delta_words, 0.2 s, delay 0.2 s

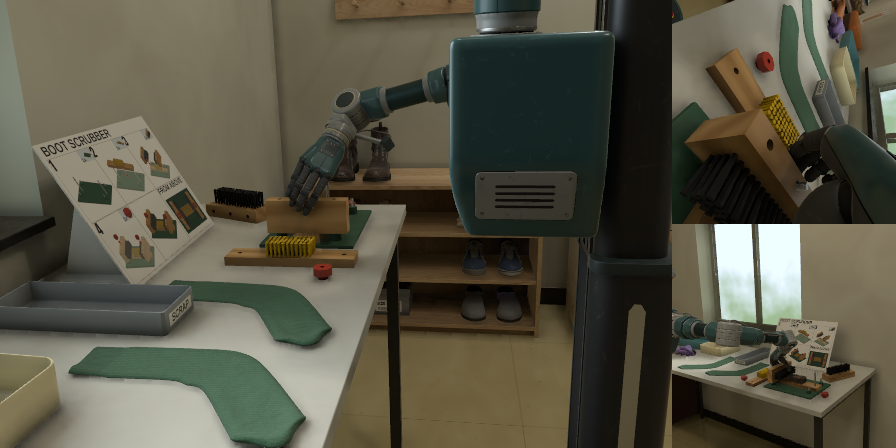R -70 329 1319, -47 88 9, -19 0 -98, 71, tips 15 3 125, 21 89 125, 4 89 125, -12 90 122, -27 89 109. Base. Camera 1176, -1 27 96, 100 5 0

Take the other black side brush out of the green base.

R left 1 down 9 close 11t500502500i500492500m500492500r500493500l499493500 B500500500
